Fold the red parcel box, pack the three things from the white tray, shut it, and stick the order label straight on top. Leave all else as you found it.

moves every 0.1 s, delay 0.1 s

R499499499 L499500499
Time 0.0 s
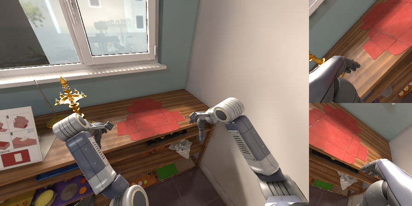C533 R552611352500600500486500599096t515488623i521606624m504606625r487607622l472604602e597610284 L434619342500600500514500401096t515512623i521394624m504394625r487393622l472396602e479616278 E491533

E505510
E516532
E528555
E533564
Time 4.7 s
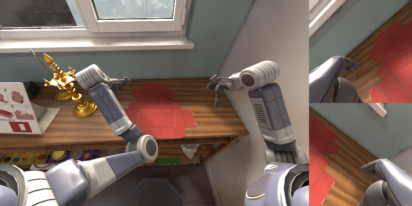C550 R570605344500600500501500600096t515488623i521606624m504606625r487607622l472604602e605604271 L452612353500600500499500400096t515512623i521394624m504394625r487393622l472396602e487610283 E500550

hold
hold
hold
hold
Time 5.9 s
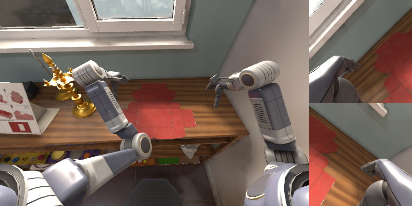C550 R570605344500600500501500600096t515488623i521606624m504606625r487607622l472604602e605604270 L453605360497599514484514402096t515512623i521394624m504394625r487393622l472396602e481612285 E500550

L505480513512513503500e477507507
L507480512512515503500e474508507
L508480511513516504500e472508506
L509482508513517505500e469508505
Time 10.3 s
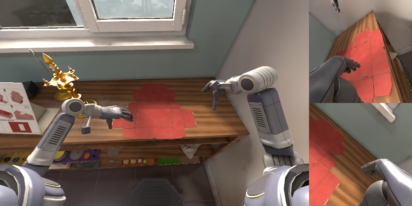C550 R566610342499600502483498599096t515488623i521606624m504606625r487607622l472604602e603609266 L454638327513599505407514467096t515512623i521394624m504394625r487393622l472396602e393615252 E500550

R485516490502483501500
R486516491502483502500
R486516490502482502500
R486516490502483501500e495509487
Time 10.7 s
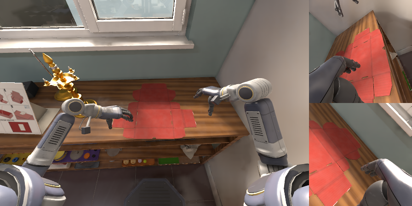C550 R559617339496600504457495590096t515488623i521606624m504606625r487607622l472604602e599616259 L454638327513599505407514467096t515512623i521394624m504394625r487393622l472396602e393615252 E500550

R486516490502483501500
R487516489501483501500
R487516489501483502500
R487516489502482502500
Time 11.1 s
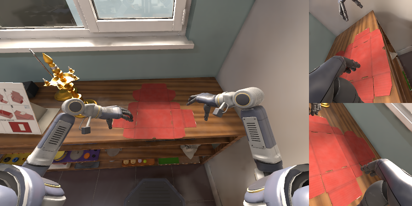C550 R554624335494600505438492578096t515488623i521606624m504606625r487607622l472604602e598618256 L454638327513599505407514467096t515512623i521394624m504394625r487393622l472396602e393615252 E500550

R487516488502482501500
R488515488502483501500
R488516488502483501500
R488516488502483501500
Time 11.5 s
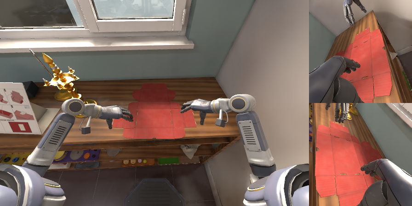C550 R547632330490599506417488555096t515488623i521606624m504606625r487607622l472604602e593623251 L454638327513599505407514467096t515512623i521394624m504394625r487393622l472396602e393615252 E500550

R488516488501483501500
R489514489501484501500
R493509492501490501500
hold
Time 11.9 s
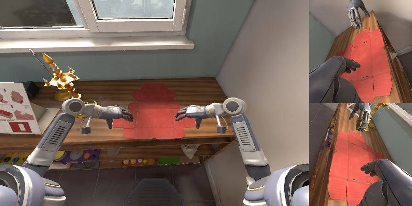C550 R543638326487599505408486536096t515488623i521606624m504606625r487607622l472604602e592624250 L454638327513599505407514467096t515512623i521394624m504394625r487393622l472396602e393615252 E500550

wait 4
R501499499
hold
hold
hold
Lm500501500
Li498500500m500515500r500508501l500501501
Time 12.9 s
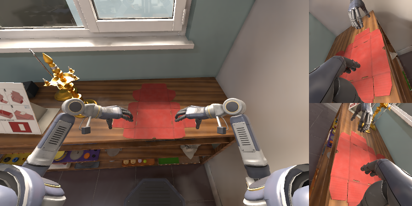C550 R543638325487599505407486535096t515488623i521606624m504606625r487607622l472604602e591624250 L454638327513599505407514467096t515512623i521394624m504394625r487393622l472396602e393615252 E500550

Li496500500m500547485r500538496l502520507
Li495500500m501554465r502562471l505552498
Lm502539454r502551451l507561471
Li498500500m502516466r503523453l505538452
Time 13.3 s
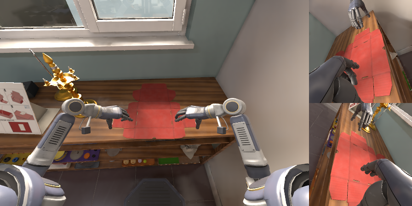C550 R543638325487599505407486535096t515488623i521606624m504606625r487607622l472604602e591624250 L454638327513599505407514467076t515512623i517395624m505448599r488449604l475438606e393615252 E500550

Lm501504484l502511465
Ll500499484
Lr500500498
Rm500499500 Lr500500499
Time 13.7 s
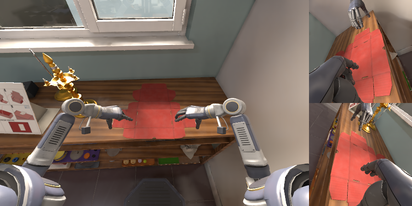C550 R543638325487599505407486535096t515488623i521606624m504606625r487607622l472604602e591624250 L454638327513599505407514467072t515512623i515394624m506456575r490460567l479461561e393615252 E500550

Ri498500500m500485500r500492501l500499501 Ll500500499
Ri496500500m500453485r500462496l502480507
Ri495500500m501446465r502438471l505448498
Rm502461454r502449450l507439471
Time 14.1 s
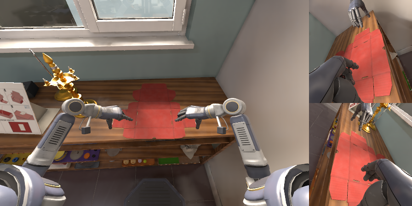C550 R543638325487599505407486535085t515488623i518605624m504570617r487578620l473590608e591624250 L454638327513599505407514467072t515512623i515394624m506456575r490460566l478461560e393615252 E500550

Ri498500500m502484466r503477453l505462452
Rl502489465
Rl500501484
Rm500500499r500500498
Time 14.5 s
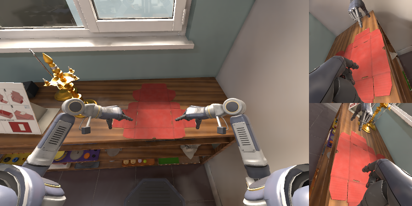C550 R543638325487599505407486535071t515488623i515605624m506543575r490540568l479539563e591624250 L454638327513599505407514467072t515512623i515394624m506456575r490460566l478461560e393615252 E500550

R498511500t500508501i500492501r500500499l500500497e499501498 L502510501t500492502i500508502
R496529503t500512502i500489502 L506529503t500488502i500511502
R495539504t500513501i500487501 L508540504t500489501i500513501
R494539504t500511497i500487492 L507539504t500491498i500511494
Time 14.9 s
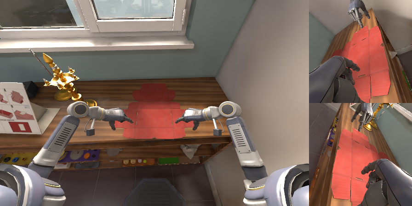C550 R541649327487599505407486535054t515499625i515594626m506543575r490540566l478539560e587627248 L456649328513599504407514467055t515501625i515406626m506456574r490460566l478461560e397619251 E500550

R494533502t500510491i500489488 L506533502t500491493i500510489
R496526500t501512483i501490484 L505526500t500489487i501511483e507505498
R498518499t501509486i500497492 L503520498t500487485i499503493
R497511501i500497495 Lt500493491i500503494
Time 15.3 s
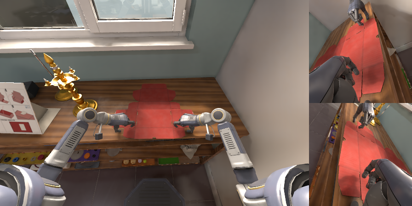C550 R540660328488599505407487535033t516513611i516579611m506543575r490540566l478539559e584629247 L457659330512599505406513467036t515490614i516421611m506456574r490460566l478461560e400621251 E500550

R499504501t500502500i500498500m500500499r500500499 Lt500497498i500501499
Rt500507499i501493497m500500497r500500497l501501498 Lt500493500i501509497m500500498r500500498l501500498
Rt499500500i500500499m499500500r499500500l501500500 Lt501486498i502514495m500500497r500500497l501500497
Rm500500501r500500501l500500501 Lt502485498i502513495m500500497r500500497
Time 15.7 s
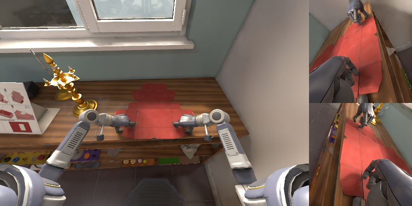C550 R539661328488599505407487535025t516518607i516574608m506544573r490540565l479539558e583630246 L458661329512599505406513467026t515482607i516426608m506456573r490460565l479461559e401622250 E500550

Lt501505500i499493501m500500502r500500502l500500501
Rt500498500 Lt501509500m500500502r500500502
Lt501511500m500500502
L500501499t501509500r500500501l500500501
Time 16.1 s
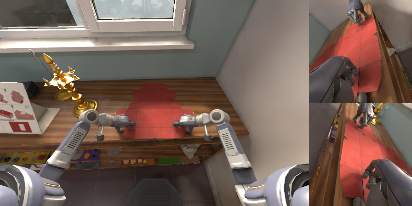C550 R539661328487599505407486535029t516517607i516578608m506544574r490540566l478539560e582630246 L458661329513599505407514467027t516482607i516423608m506456574r490460565l479461559e401622249 E500550

Lt501508500
Rt500498501
Rt500497501
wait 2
R502501500 L498502500t502504499
R502500500 L499501500
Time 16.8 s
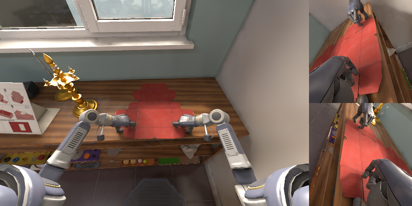C550 R539661328487599505407486535029t516517607i516578608m506544574r490540566l478539560e582630246 L459660329513599505407514467031t515485607i516423608m506456574r490460566l479461560e401622250 E500550

R498500500t500497500 L503501500
R494500500 L507501499
R495500499 L507501499t501501498
hold
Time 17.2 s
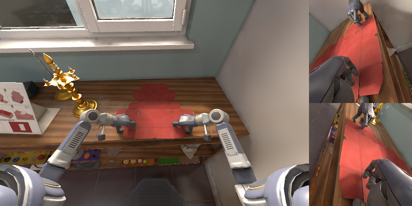C550 R538660328488599505407487535032t515514607i516578608m506544574r490540566l478539560e582630246 L460660329512599505406513467033t516487608i516423608m506456574r490460566l479461560e401622251 E500550

R498498499 L503499499t501499498
R498495499t501501499 L503496499
R498491499 L504491499t501498498
R496487498t502503499 L505487498
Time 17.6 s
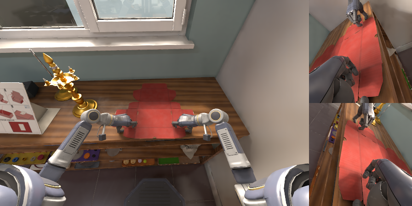C550 R538659328488599505407487535032t515513608i516578608m506544574r490540566l478539560e583629246 L460660329512599505406513467032t516487608i516423608m506456574r490460566l479461560e401622250 E500550

R493481498501499503500e506497504 L507481498501500497500t500498497
R490477498502499507500t502504498e504498503 L510476498502500493500t500497497
R486476498503500511500 L514476498503500489500
R483478498505500514500t502504498 L517478498505500486500
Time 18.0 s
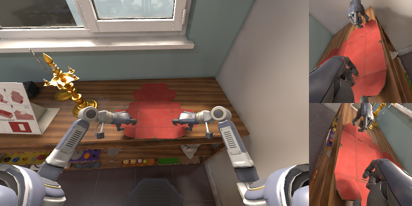C550 R537652328483598507408482534032t515514608i516578608m506544574r490540566l478539560e585629247 L462652329517598506407518467031t516486607i516423608m506456574r490460566l479461560e401622251 E500550

R481483499506501516500t502503498 L518482499506499484500t501498497
R482488499506503517500 L517488499506497483500t501500498
R482492499506505517500 L517492500506495483500e528517479
R481496500506507515500t501498500 L518495500507494485500t500503499e533516478
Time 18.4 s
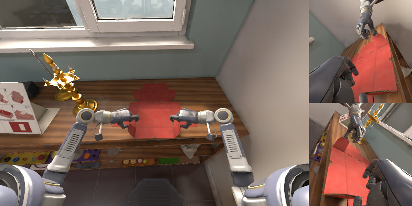C550 R528643329460590517417457534026t517520605i516578608m506544574r490540566l478539560e573634241 L470643329541590516416544467026t517480605i516423608m506456574r490460566l479461560e410628243 E500550

R480502500505508511500 L520501500505492489500t499504500e536515479
R479507501503508507500t500496501 L522507501503491493500t499505500e534512482
R479506502502509504500t500496501 L522508502502491497500t499505500e520506485
R479508501501509501500e425494495 L520508501501491499500e502499488
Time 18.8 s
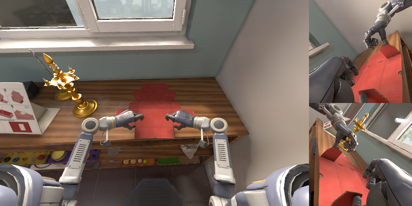C550 R519644330450582528428443540028t517517606i516578608m506544574r490540566l478539560e545637236 L479644330550582527428557461029t516483606i516423608m506456574r490460566l479461560e423633234 E500550

R480511500501510500500t499498500e439488493 L518511500501491500500e491495490
R482515499500510499500e452486490 L517514500500490500500e486494493
R486517500499510499500e461485490 L515517501500490500500e484493496
R490518501500509500500e470486491 L512518501501491500500e486494498
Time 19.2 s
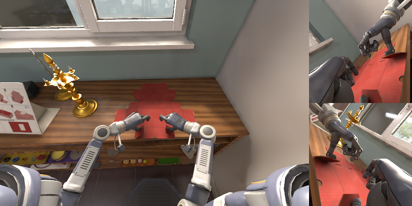C550 R511650331455582536435443550030t516515607i516578608m506544574r490540566l478539560e522631232 L487650331546582534434557451030t516485607i516423608m506456574r490460566l479461560e418631232 E500550

R495512500500505500500t499499500 L506512499501494500500e492496499
L502503499500498500500t500501499e497499499
Rt501499500 Lt502501499
R500503500
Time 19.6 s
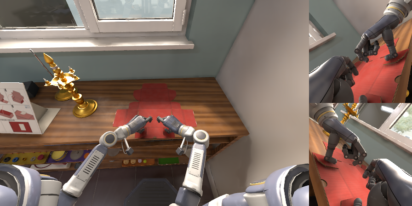C550 R509653331458582538439443555030t514516607i516578608m506544574r490540566l478539560e518629232 L489653332543582537438557446030t514484607i516423608m506456574r490460566l479461560e416630232 E500550

Rt502499500
R501500500500499501500 L501500499500501500500t503502499
R504486500499495498500t503499500 L498487499498505502500e491498511
R508469501497490496500 L494470499496510505500t503502499e488497521
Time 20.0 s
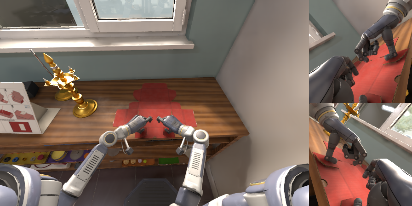C550 R509653331458583537438444555029t515516607i516578608m506544574r490540566l478539560e518629231 L489653332542583537437556447029t515484607i516423608m506456574r490460566l479461560e416630232 E500550

R511470502497491495500e569521514 L492470501496510505500
R510484503497495496500t499501500e588515508 L493483504497506504500t499500500
R507494503497496498500e589504508 L494492506499503503500
R506496505498497499500e575494513 L494494507499502502500
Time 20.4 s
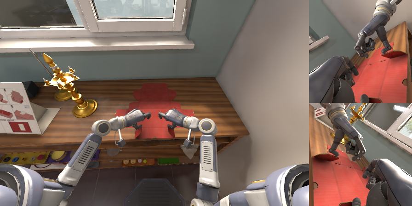C550 R513643332461588528428452550030t517516607i516578608m506544574r490540566l478539560e547637235 L486643332541588526427548452030t517484607i516423608m506456574r490460566l479461560e412629241 E500550

R506495507499498499500e555491517 L493495507499502502500
R505494507499497498500 L493495507499503502500
R505494507499497498500 L493495507498503502500e495496515
R506495507499498498500 L494495506498502502500e498497514
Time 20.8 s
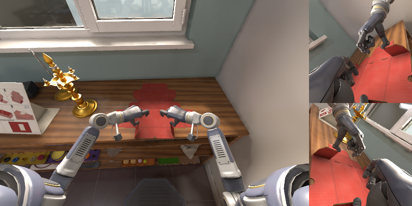C550 R516641335463590523423456547029t516516607i516578608m506544574r490540566l478539560e576632245 L482641336538590523423544455030t516484607i516423608m506456574r490460566l479461560e408627249 E500550

R511496514499497497500 L490496513498503504500e491492521
R520498528497496494500 L481498528497504506500e481480539
R526501540496495492500 L475501540496505508500
R527505545496494492500 L473505544496506509500
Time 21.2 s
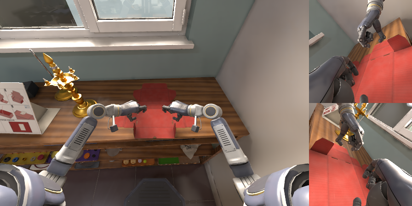C550 R523640345469593517418464545029t516516607i516578608m506544574r490540566l478539560e589623262 L476640345532593517417536457030t516484607i516423608m506456574r490460566l479461560e402619265 E500550

R526510543496494492500 L474510543496506508500
R524517540497495492500 L475517541497505508500
R524521539498495491500 L476521540497505508500
R524523540497495491500e490470544 L476523540497505509500e515473543
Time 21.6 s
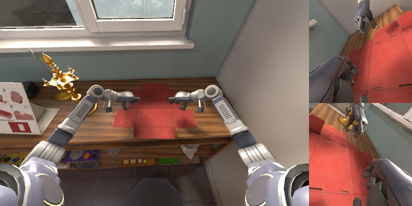C550 R533645361478597509411476539029t516516607i516578608m506544574r490540566l478539560e592614276 L465645362522597509410524463030t516484607i516423608m506456574r490460566l479461560e401610279 E500550

R519519532498496493500e488473538 L481519532498504507500
R510509515e492487519 L490509515
Re498498504
R501499497
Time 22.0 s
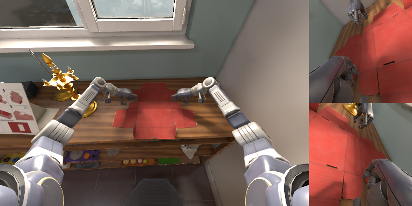C550 R541653373486599505407486534029t516516607i516578608m506544574r490540566l478539560e588604289 L458653374514599504407515468030t516484607i516423608m506456574r490460566l479461560e407601292 E500550

R500499498500500499500
R500500499 L499501499500500501500
L500501500
hold
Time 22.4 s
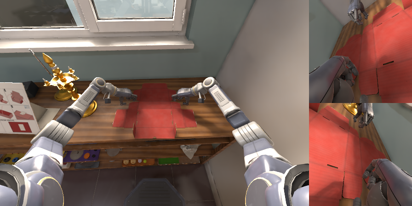C550 R542653374487599505407486534029t516516607i516578608m506544574r490540566l478539560e588604290 L457653375513599504406514467030t516484607i516423608m506456574r490460566l479461560e407602293 E500550

R499506499 L501506499
R497520499500501500500 L504520500
R495524499 L507524501
R492514500 L509513500
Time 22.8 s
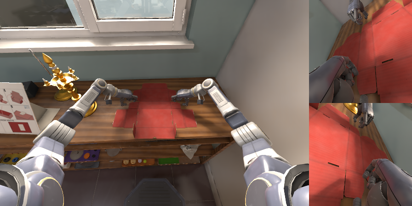C550 R541659374487599505407486535029t516516607i516578608m506544574r490540566l478539560e585606290 L459659375513599504406514467030t516484607i516423608m506456574r490460566l479461560e411604294 E500550

R492503499 L508502499
R495500498 L505500498
R496499498 L504499498
R496497499 L504497499t501498499
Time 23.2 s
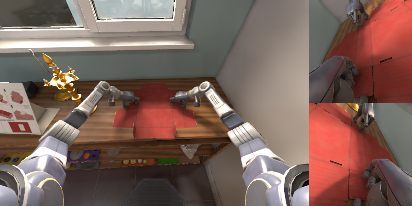C550 R539660374488599505407487535031t515515607i516578608m506544574r490540566l478539560e585606291 L461660376513599505406513467031t515486607i516423608m506456574r490460566l479461560e411604294 E500550

R496494498t502502499 L504493499
R496490498 L505489498t501497499
R494485498501500502500t502503498 L506485497501500498500
R491479498502500504500t502503498 L509479497501500496500t502496498
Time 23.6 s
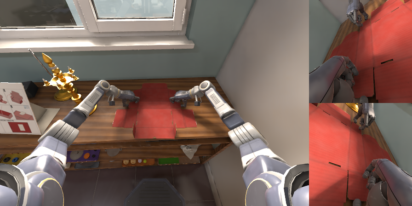C550 R539658374487599505407486535031t515514608i516578608m506544574r490540566l478539560e586606290 L461657375513599505406514468031t514486608i516423608m506456574r490460566l479461560e410603293 E500550

R488476497503500508500 L513476498502500492500
R484477497504500512500t502504498 L516476498504500488500t503496498e499504496
R482481498505500515500 L518481498505500485500e500509492
R482485498505502516500t503502499 L518486498506499483500
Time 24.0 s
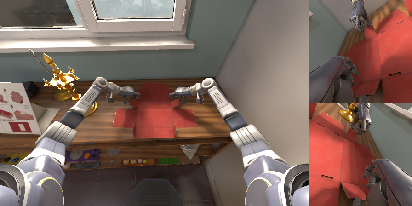C550 R535648375477597510409475534029t515516607i516578608m506544574r490540566l478539560e586607289 L465648376523597508408525468029t515483606i516423608m506456574r490460566l479461560e409604292 E500550

R483490499506504517500 L517490498506496483500t502500500
R483493499507505516500t502499500 L517493499506494484500
R481498499506507514500t500498500e491518484 L519498499506493486500t501502501
R480504499504508510500t500497501 L520504499504492490500t501503501
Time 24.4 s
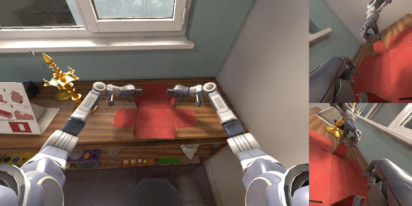C550 R526642375454586522422449535026t518520606i516578608m506544574r490540566l478539560e583616281 L474642376547586520421551467026t517480606i516423608m506456574r490460566l479461560e412614285 E500550

R480510500502509505500t499496501 L521509500502491495500t500504501
R479509501501509502500 L521509501502491498500t499502500
R479510500501509501500t499498500 L520510500501490499500t499502500
R481512499501510500500 L519512500500490499500
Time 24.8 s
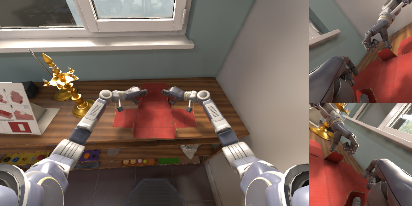C550 R517646376452582530431443544029t517516607i516578608m506544574r490540566l478539560e578622276 L483646377549582529429557458029t517484607i516423608m506456574r490460566l479461560e417620279 E500550

R484515500500511500500 L517515500501490500500t499501500e508508493
R487517500500510500500 L514518500501490500500
R491515500501508500500 L508515500500492500500
R495508499 L504508499500496500500
